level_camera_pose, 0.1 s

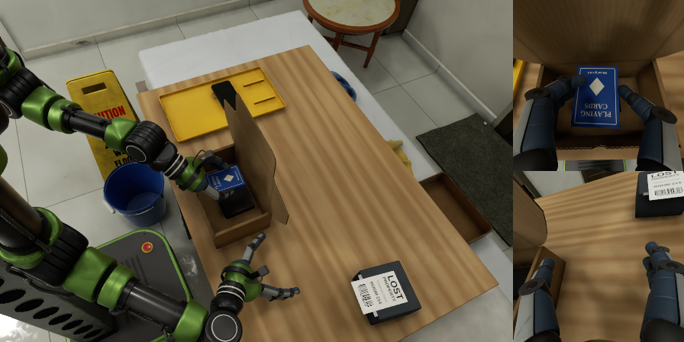R 79 851 272, 69 53 49, 48 17 -86, 126, tips 0 -75 146, 12 74 147, -12 74 147. L -48 821 490, 67 67 32, 33 11 -94, 52, tips 0 37 145, 12 -25 145, -12 -40 147. Base. Camera 1775, 3 85 53, 100 -4 0
R520713318569553549548517414126t500500500i500500500m500500500 L488705373567567532533511406052t500500500i500500500m500500500 B500500500

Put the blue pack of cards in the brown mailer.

L488708373567567532533511406038t500489498m500518498
